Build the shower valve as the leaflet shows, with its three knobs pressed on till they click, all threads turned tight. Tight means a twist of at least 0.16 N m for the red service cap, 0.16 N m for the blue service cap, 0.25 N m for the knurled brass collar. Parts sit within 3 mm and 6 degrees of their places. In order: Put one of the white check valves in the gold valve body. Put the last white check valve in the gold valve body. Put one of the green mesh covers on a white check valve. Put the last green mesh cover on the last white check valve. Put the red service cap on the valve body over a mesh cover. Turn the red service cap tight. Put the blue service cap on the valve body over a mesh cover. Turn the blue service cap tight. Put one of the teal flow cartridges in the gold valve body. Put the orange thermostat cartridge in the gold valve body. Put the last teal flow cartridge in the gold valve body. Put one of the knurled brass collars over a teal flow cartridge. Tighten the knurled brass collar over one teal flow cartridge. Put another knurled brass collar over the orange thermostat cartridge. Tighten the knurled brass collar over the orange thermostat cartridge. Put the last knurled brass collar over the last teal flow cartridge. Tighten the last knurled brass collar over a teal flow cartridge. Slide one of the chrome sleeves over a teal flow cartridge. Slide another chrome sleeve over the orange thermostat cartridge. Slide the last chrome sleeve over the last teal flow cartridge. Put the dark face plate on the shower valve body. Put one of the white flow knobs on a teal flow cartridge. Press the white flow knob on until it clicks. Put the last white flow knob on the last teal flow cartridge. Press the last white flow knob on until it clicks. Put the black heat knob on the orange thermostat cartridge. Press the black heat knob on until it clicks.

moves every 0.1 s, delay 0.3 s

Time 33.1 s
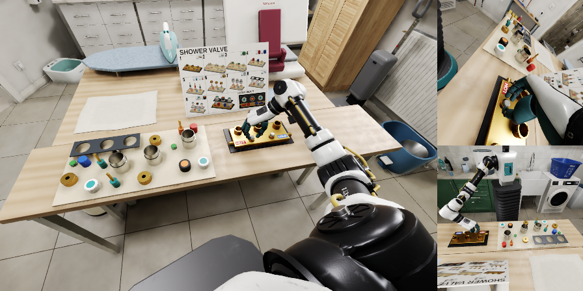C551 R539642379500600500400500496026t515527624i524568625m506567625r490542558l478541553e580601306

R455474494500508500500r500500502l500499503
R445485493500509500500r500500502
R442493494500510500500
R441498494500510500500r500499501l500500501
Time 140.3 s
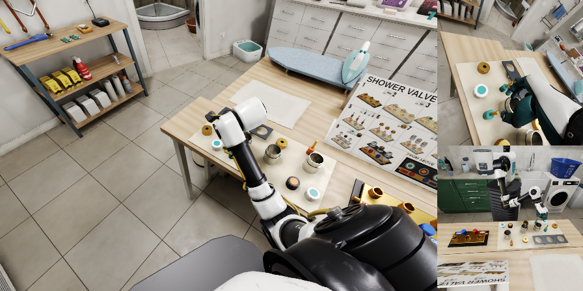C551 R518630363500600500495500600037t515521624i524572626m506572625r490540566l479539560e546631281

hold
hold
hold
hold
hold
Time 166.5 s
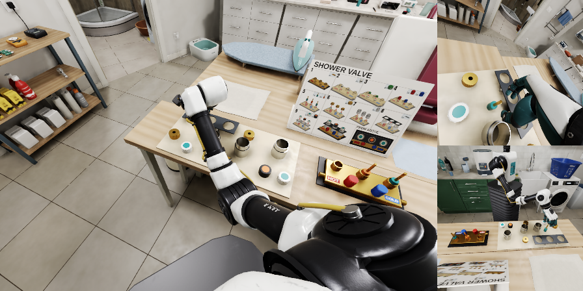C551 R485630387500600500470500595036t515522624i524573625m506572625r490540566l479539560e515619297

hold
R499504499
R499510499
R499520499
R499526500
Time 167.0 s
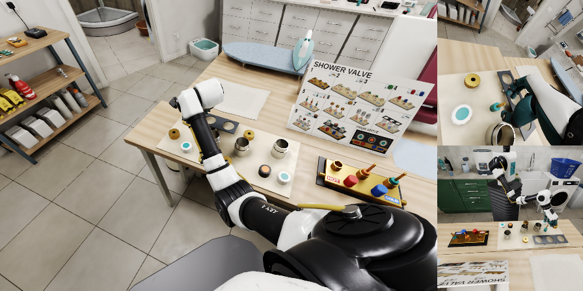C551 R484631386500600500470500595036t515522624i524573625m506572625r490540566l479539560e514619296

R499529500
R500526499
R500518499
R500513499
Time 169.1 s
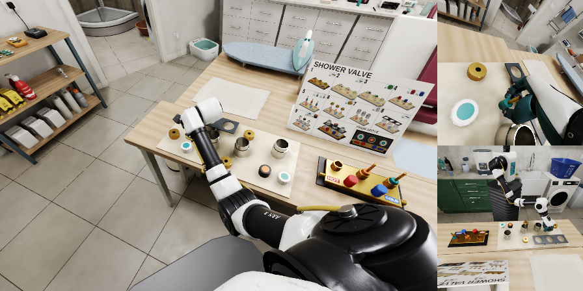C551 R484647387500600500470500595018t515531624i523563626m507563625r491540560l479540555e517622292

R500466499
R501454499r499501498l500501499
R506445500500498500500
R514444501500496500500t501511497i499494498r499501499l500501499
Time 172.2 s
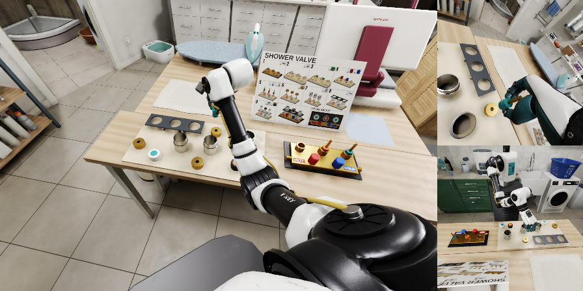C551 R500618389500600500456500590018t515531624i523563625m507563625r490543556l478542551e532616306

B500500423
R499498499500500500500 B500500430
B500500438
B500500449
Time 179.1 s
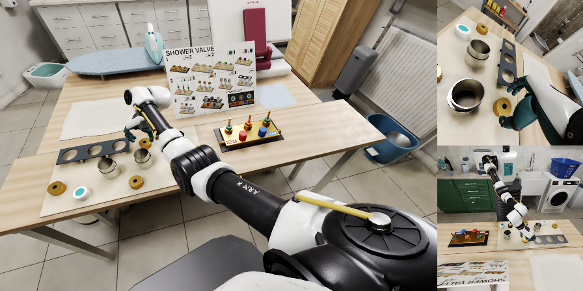C551 R426645373500600500400500506057t515511624i524582625m506583625r490541566l479539559e490594305

R504517500
R502514499
R501508499
R500502498
hold
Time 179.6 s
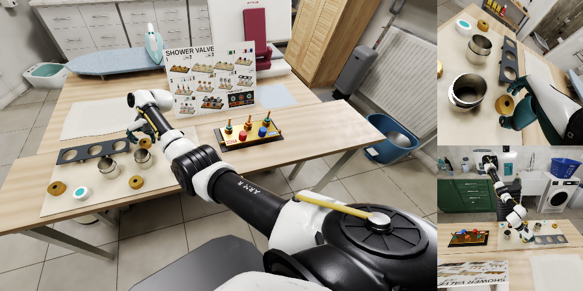C551 R428650373500600500400500506057t515511624i524582625m506583625r490541566l479539559e491594306

Rt500507500i500494500m500494500
Rt500513500i500488500m500488500
Ri500488500m500488500
Rt500502500i500499500m500499500
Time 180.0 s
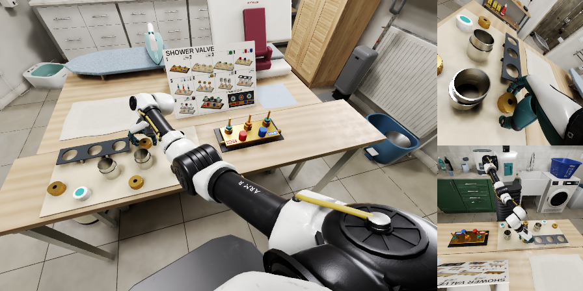C551 R428652373500600500400500506057t515511624i524582625m506582625r490541566l479539559e491594306

Rt501511498i499496499m500497498r500500499l500500499
Rt503526494i498490498m500491496r500500497l500500497
Rt503533489i498484496m500485494l501500497
Rt503531490r500500497
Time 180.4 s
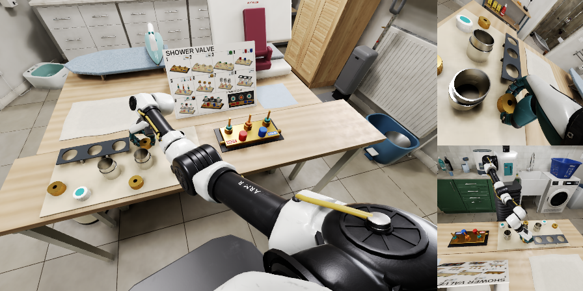C551 R428652373500600500400500506041t515519624i524575626m506575625r490541565l479539559e491594306

Rt503533489i498480495m500482494r500500497l501501497
hold
Rr500500497
Rr500500497l500500498
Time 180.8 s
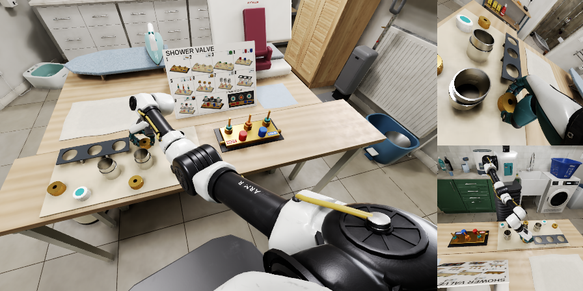C551 R428652373500600500400500506038t515521624i524574625m506574625r490541562l479539556e491594306

R500494499
R500487498500500499500
R499474498t504534488r499501498l500501498
R499459498
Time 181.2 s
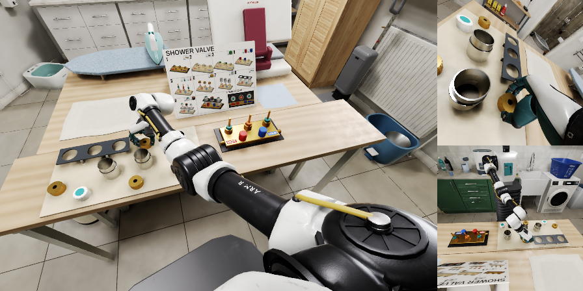C551 R428652373500600500400500506038t514521624i525573625m506573625r491541558l479540553e491594306

R504448500
R512443502500501500500
R525449504500502500500r500502499l500501500
R539461508500504500500
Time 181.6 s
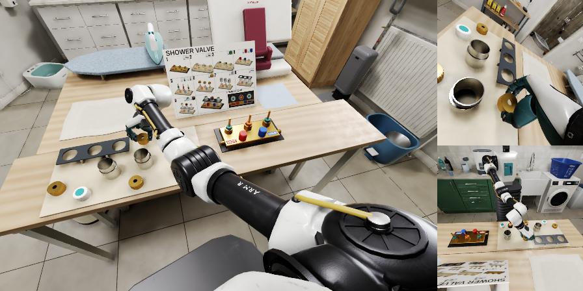C551 R428639373500600500400500506037t515521624i525573625m506573625r490541557l479541551e491594305

R551476510499505500500
R557488512499505500500
R559495512499505500500
R558498512500505500500
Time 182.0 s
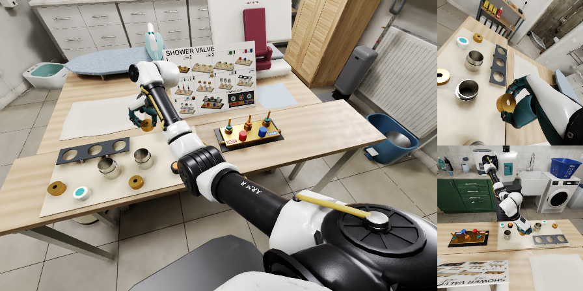C551 R441623376500600501401500511037t515521624i525573625m506573625r490543556l478542551e496598308

R559498512500505499500
R558498512500505499500
R558498512500505500500
R558498512500505500500
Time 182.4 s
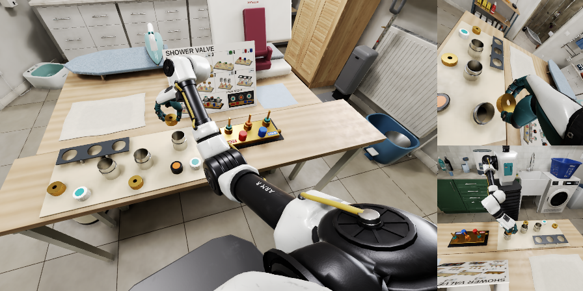C551 R464623381500600500402500517037t515521624i525573625m506573625r490543556l478542551e511605311

R559498512500505500500
R559498512500505500500
R558497512500505500500
R558498512500506500500
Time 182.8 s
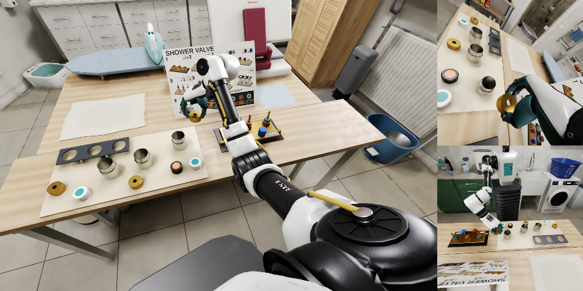C551 R486623387500600500403500524037t515521624i525573625m506573625r490543556l478542551e530607315

R558497512500506500500
R558498512500505500500
R559497512500505499500
R559498512500505499500
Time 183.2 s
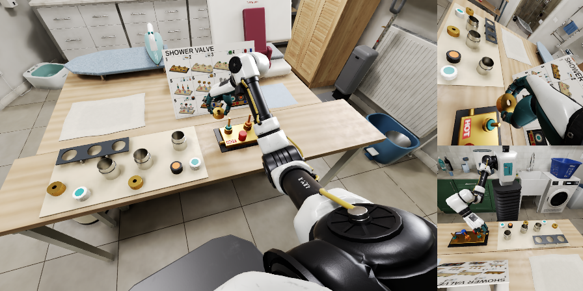C551 R509623392500600500405500531037t515521624i525573625m506573625r490543556l478542551e550605316

R558497512500505500500
R558498512500505500500
R557498511500505500500
R554499511501505500500
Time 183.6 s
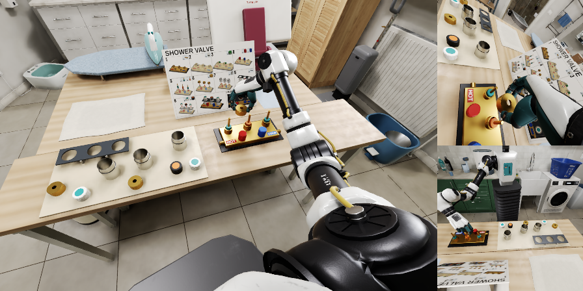C551 R531623397500600500407500537037t515521624i525573625m506573625r490543556l478542551e566598316

R545499509501504500500
R532500506500503499500
R518500502500502499500
Rt504534488m500483495
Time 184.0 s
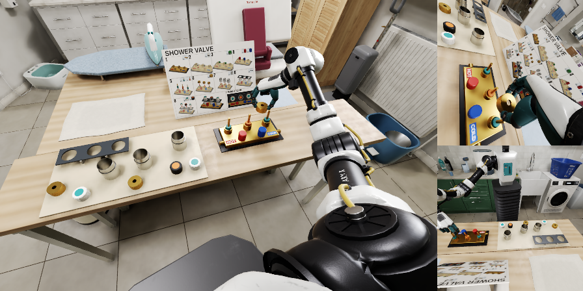C551 R552623402500600500410500543037t515521624i525573625m506573625r490543556l478542551e575591316

hold
hold
R500498498
hold
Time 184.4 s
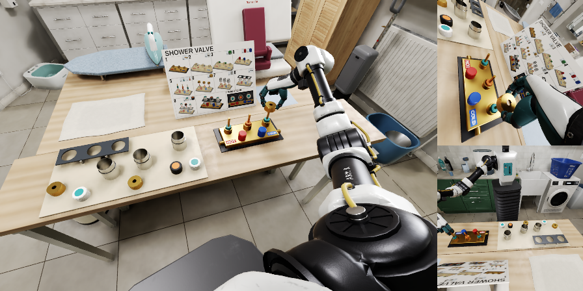C551 R557624403500600500410500545037t515521624i525573625m506573625r490543556l478542551e576590316

R501503499
R501508499
R500513499
R500514498
R499512498
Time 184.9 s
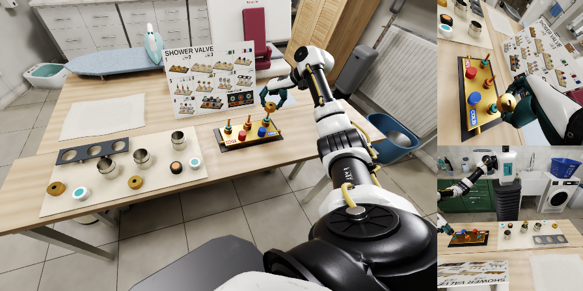C551 R557625403501600500411501545037t515521624i525573625m506573625r490543556l478542551e576590317

R500510498
R499512498
R500515498
R500517498
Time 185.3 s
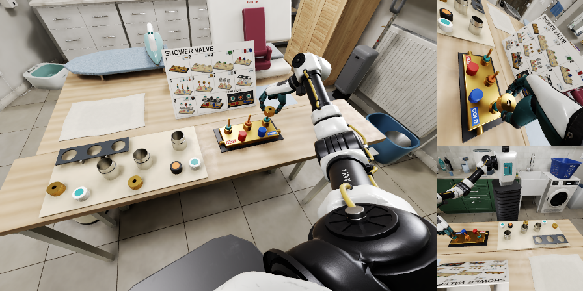C551 R557631403500600500410500545037t515521624i525573625m506573625r490543556l478542551e575592316

R500515498
R499511498
R499507498
R499502498
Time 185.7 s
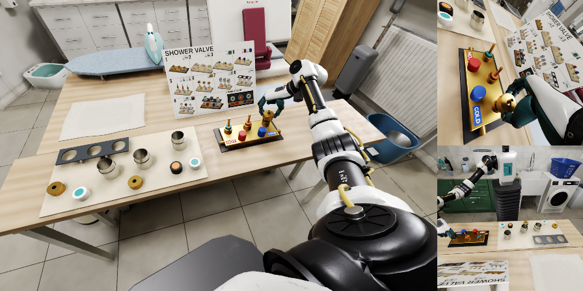C551 R557637403500600500411500545037t515521624i525573625m506573625r490543556l478542551e574594316

hold
hold
R500499499t503526493i497485497m500488497
Rt501509498i499495499m500496499
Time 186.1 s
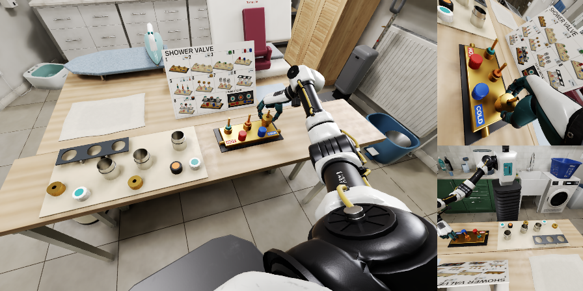C551 R557641403500600500410500545037t516521624i525573625m506573625r490543556l478542551e573594316

Rt500499500i500501500m500501500
Rt499497500i500503500m500503500
Rt500495500i500505500m500505500
Rt499490500i499509500m500510500r500498504l501498502
Rt499493500m500507500l501497503
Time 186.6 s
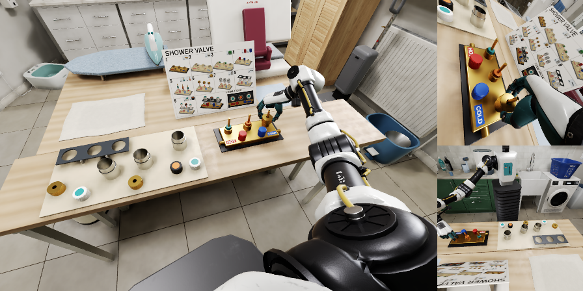C551 R557641404500600500410500545042t516519624i525575625m506575625r490543556l478542551e573594316

Ri499503500m500503500r500498507l501498505
Rt499500500i499499500m500499500r500500504l500499504
R499499497t500501500r500500504
R499501497t500507500i500494500m500494500r500499504l500500504
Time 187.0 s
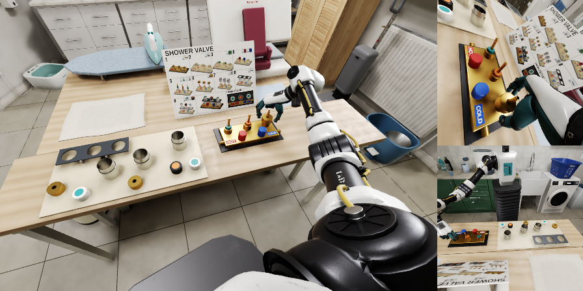C551 R557641403500600500410500545058t515511624i524584626m506583625r490541560l479539554e573594316

R499501497t500512500i500488500m500488500r500499503
Rt500512500i500488500m500488500
Rt500503500i500498500m500499500
Rt501512498i499495499m500496498r500500498l500500498
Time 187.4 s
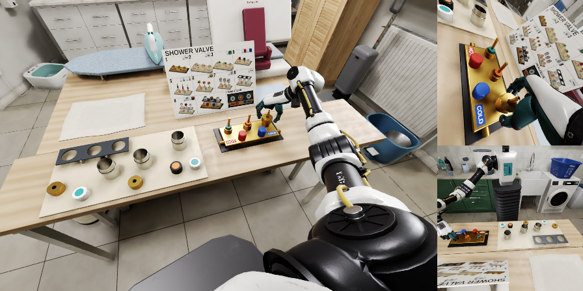C551 R557642403501600500411500545046t515517624i524577626m506577625r490540566l478539559e573595315

Rt502526493i498489497m500490496r500500497l501500497
Rt503533489i498484496m500485495
Ri498484496r500500497l501501497
Rt504534488i498480495m499481494r500500497
Rl501500498
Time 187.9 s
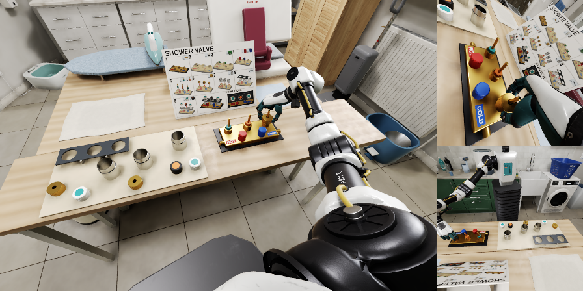C551 R557642403501600500411500545039t515521624i524574625m506574625r490540564l479539558e573595315

Rr500500497l500500498
Rm500482494l500500498
hold
Rr500501498l500501498
R498497498
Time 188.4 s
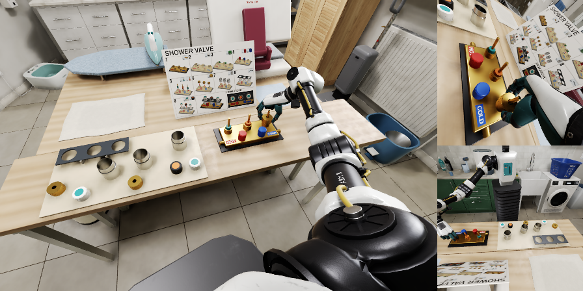C551 R557642403501600500410500545037t515521624i524574625m505574625r490540560l479540554e573595315

hold
Rt503534488r499501499l500501499
R499497497500500501500
hold
Rr500502499
R499497498500509500500
R499498498500525499500
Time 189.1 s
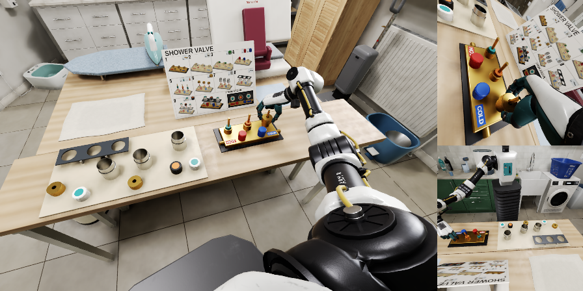C551 R557642403500600500411500545038t514521624i524573625m505573625r490541557l478541551e573595315

R499498498500538499500
R499498498501543500500
R499498498501544501500
R499498498501545500500t506535488i497482495
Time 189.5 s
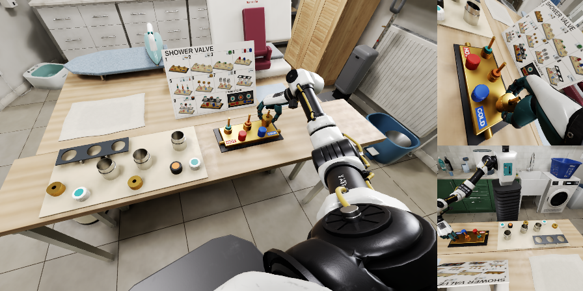C551 R557642403501600499421501561037t513521624i524573625m506573625r490543556l478542551e579598309

R499498498500548500500
R498498498500551500500
R499498499500555500500
R499498499500559499500
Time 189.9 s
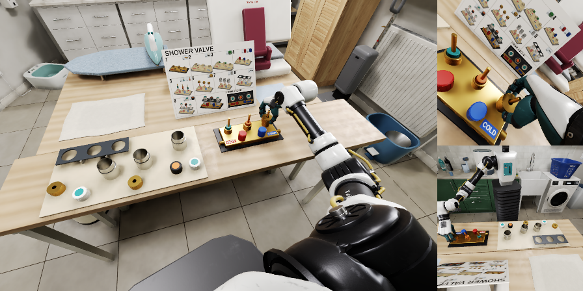C551 R556642403500600500468500595037t513521624i524573625m506574625r490543556l478542551e580606301

R499498499500560499500t507534488
R499498498499560499500
R499498498499561499500
R499498499499561499500
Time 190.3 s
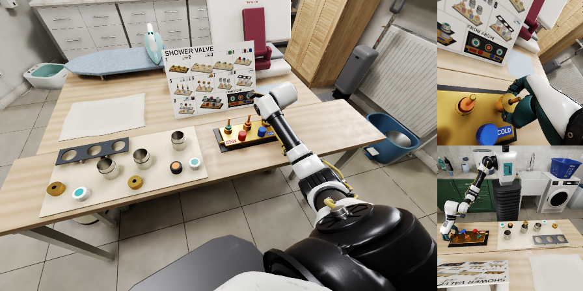C551 R556642403499600500540500592038t513521624i524573625m505574625r490543556l478542551e561614304

R498497499500553499500
R499497498500545499500
R499497499499538500500
R499497498499530500500t502520495i499489498m500490497
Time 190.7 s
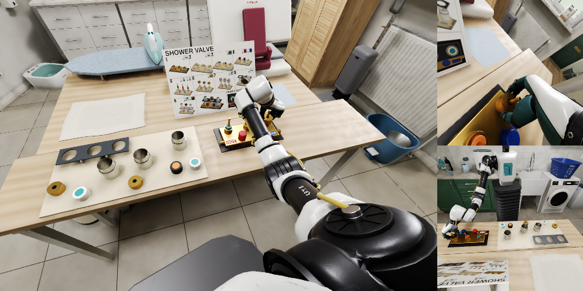C551 R557642403499600500593501536038t515521624i524574625m505573625r490543556l478542551e541607316

R499497498499517500500t500502500i500499500m500499500
R500497498500500499500t500498500i500502500m500502500
R500498498500483500500t500496500i500504500m500504500
R500498497500471500500t501491500i500507500m500507500r500499502l500499501
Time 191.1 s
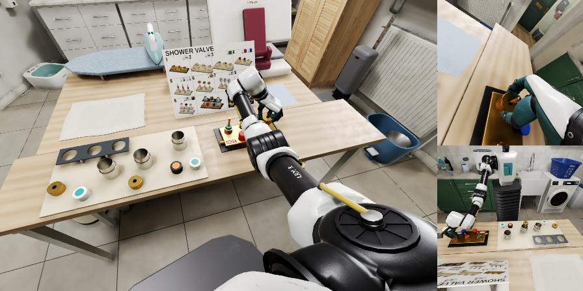C551 R557642403500600500600500490038t515521624i524574625m505574625r490543556l478542551e533594324

R500498497500464500500t500492500i500507500m501508500r500497503
R500498498500456500500t500496500i500502500m501503500r500498506l501498505
R500498499500446500500m501499500r500499504l501499503
R500498499500440500500t500502500r500500503
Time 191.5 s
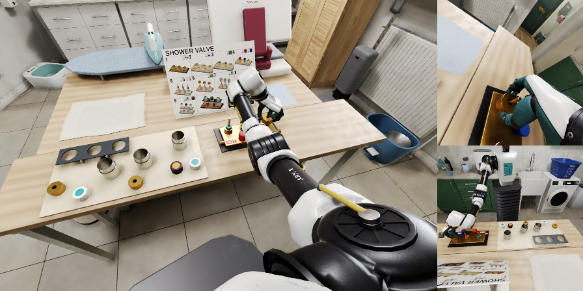C551 R557642403500600500599500513051t515514624i524580626m505580625r490542557l478541552e539605317

R500498499500438500500r500500502l500500502
R499498499500438500500r500500502
R499497499500439501500r500500502
R499497499500441501500r500500502l500500502
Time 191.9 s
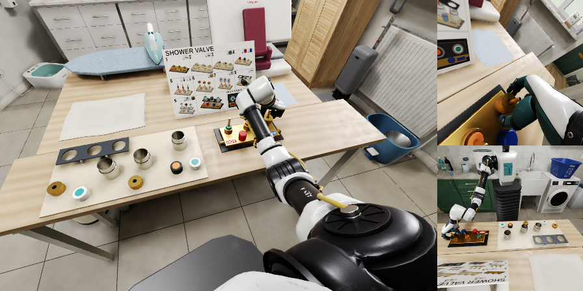C551 R557642403500600499566500575053t515513624i524581626m506580625r490540562l479540555e557614306

R500497499500445501500r500500502
R500498499500449501500r500500502
R500497499500453502500l501500501
R500497500500455502500t500502500i500497500m500497500l501500501
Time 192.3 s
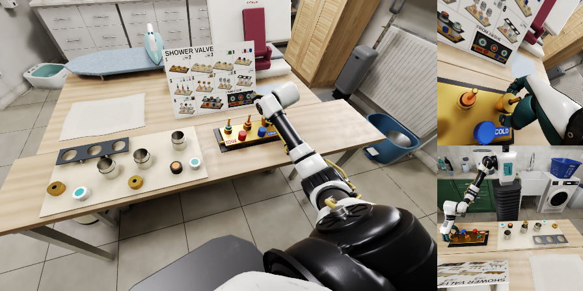C551 R556642403501600499492501600052t515513624i524580626m506580625r490540564l478539558e577607302

R501497500500457501500t500505500i500495500m500495500
R501498500500457501500i500495500m500495500
R500498499500459500500t500504500i500494500m500495500
R498497498500470501500t500504500i500498500m500495500
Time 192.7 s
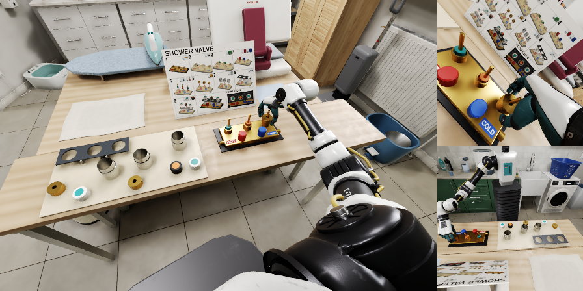C551 R556642403501600499435501576050t515514624i524579626m506579625r490540566l479539559e579599308

Rt500504500m500499500
R500497498501508500500t500510499i499495499m500496499r500500499
R501498498501527499500t501524494i499488497m500490496r500500497l500500498
R500498497500538499500t502535489i498482496m499483494
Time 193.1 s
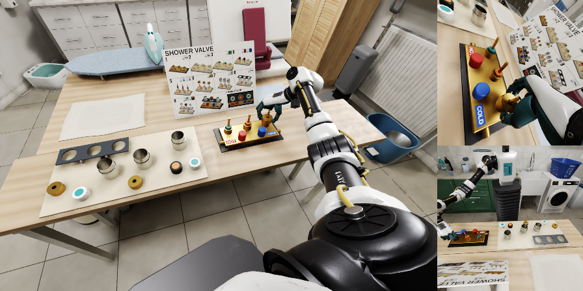C551 R557642403500600499408500539042t516517625i524574626m506574626r490540566l479539559e571593317

R499498498500542500500t503534489i498482496r500500497l501500497
R499497499500545500500t504534489i497480495m499481494r500500497
R499497499501546500500t505532490i498482495m500482494l501501498
R499498499501549500500t505528492i498484496m500485495r500500497l500500498
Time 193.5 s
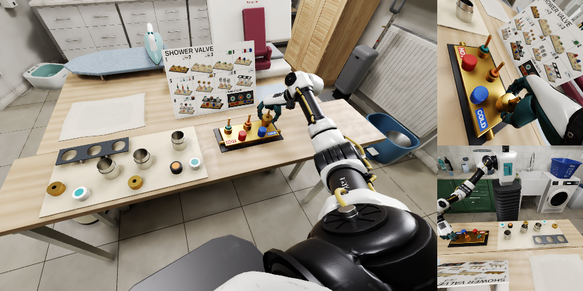C551 R557642403501600499426501567038t514521624i524573625m506574625r490540563l479539557e580599307

R499498498501551500500t504521495i498488498m501489497l500500498
R499498498500554500500t503516497i498491499m500492498r500500497l500500498
R499498499500559500500t502511498i499493499m500493499l500501498
R499498499499562500500t502508499i499494499m500494499r500501497l500501498
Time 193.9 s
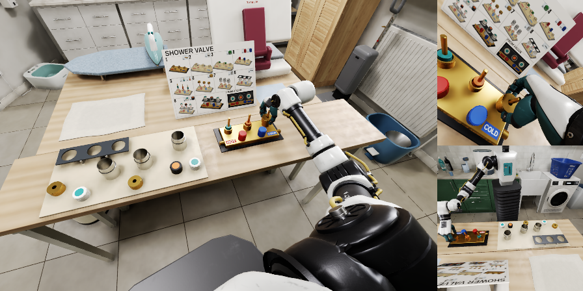C551 R557642403500600500479500598038t514520624i524572625m506573625r490540560l479540555e578607301

R499498498499562500500t502507499i499495499m500495499
R499498498499563499500t502509498i499494498l500501499
R499498498499562499500t502512498i499493499m500493498r499502499
R498498498499555499500t502517496i499491498m500491497
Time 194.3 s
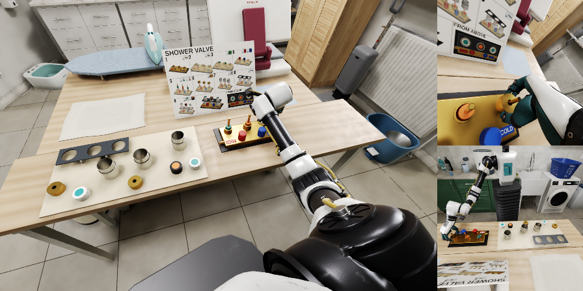C551 R557642403499600500553500585040t515519625i524573626m506574626r490541557l479541552e557614306

R498498498499546500500t502525494i498487497m500488496
R498498498499539500500t503529492i498485496m500486495
R499497498499532500500t502519496i498490498m500491497
R498497497500520500500t501504500i500498500m500498500
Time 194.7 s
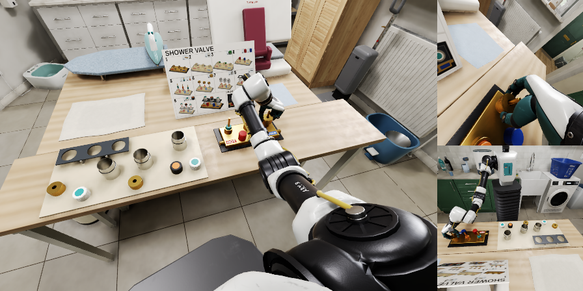C551 R557642403500600501597500524039t515519624i524573626m506573626r490542556l478542551e538604318

R498497497500504500500t501498500i500502500m500502500
R499498497500486500500t501496500i500504500m500503500
R499498498499472500500t500493500i500507500m500506500r500499501l500500501
R500498498500465500500i499507500m500506500r500499502
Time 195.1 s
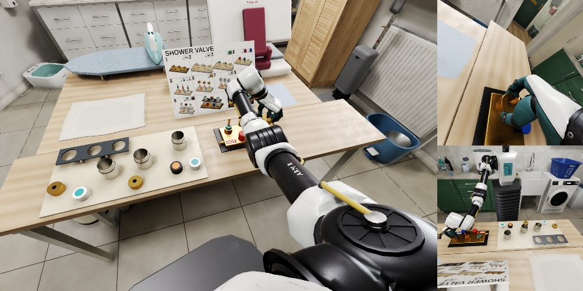C551 R557642403500600500599500488040t515519624i524573626m506574626r490543556l478542551e533594324

R500498498500458500500t500497500i499504500m500504500r500498506l501498505
R500499498500449501500r500499505l500499503
R500498499500442500500t500501500i500499500m500499500
R500497499500439500500r500500502l501498503
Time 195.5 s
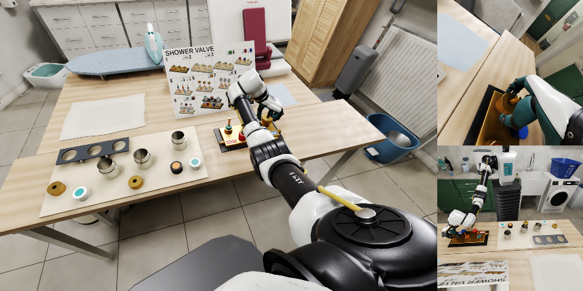C551 R557642403500600500597500524053t515513624i524581626m506581626r490542558l478541552e541607315

R500498499500438500500r500500502l501498503
R500498499500438501500r500500502l501499503
R499498499500441501500r500500502
R499497499500445501500r500500502l500500501
